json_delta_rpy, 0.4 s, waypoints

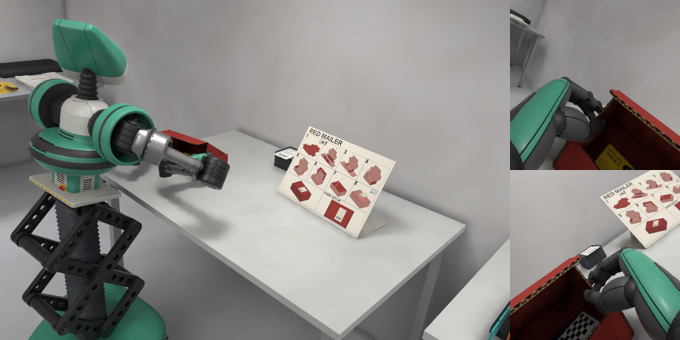R 517 -124 100, 90 33 -28, 41 -87 27, 0, tips 18 37 124, 24 53 125, 7 49 124, -10 43 56, -22 42 51. L 499 110 103, 94 -24 -25, -31 -92 -26, 0, tips 16 -39 124, 25 -56 126, 6 -51 124, -10 -43 56, -22 -42 51. Base. Camera -749 -1347 858, 72 55 -42, 63 -77 6

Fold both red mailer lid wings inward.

{"right": {"position": {"x": 0.6, "y": 1.1, "z": -1.6}, "rotation": {"roll": -0.3, "pitch": 0.4, "yaw": 0.3}, "thumb": {"thumb_x": -8.0, "thumb_y": 20.1, "thumb_z": -9.0}, "index": {"index_x": -1.0, "index_y": -5.9, "index_z": -2.0}, "middle": {"middle_x": -1.5, "middle_y": -7.3, "middle_z": -3.9}, "ring": {"ring_x": -0.1, "ring_y": 0.3, "ring_z": -0.2}, "little": {"little_x": 0.7, "little_y": -0.9, "little_z": 0.8}}, "left": {"position": {"x": 0.1, "y": -0.2, "z": -0.6}, "rotation": {"roll": 0.3, "pitch": 0.2, "yaw": -0.4}, "grip": 0.08, "thumb": {"thumb_x": -0.4, "thumb_y": 3.5, "thumb_z": -0.5}, "index": {"index_x": 0.1, "index_y": -3.4, "index_z": -0.5}, "middle": {"middle_x": 0.0, "middle_y": -3.3, "middle_z": 0.1}, "ring": {"ring_x": -0.1, "ring_y": -0.2, "ring_z": -0.3}, "little": {"little_x": 0.4, "little_y": 0.0, "little_z": 0.0}}}
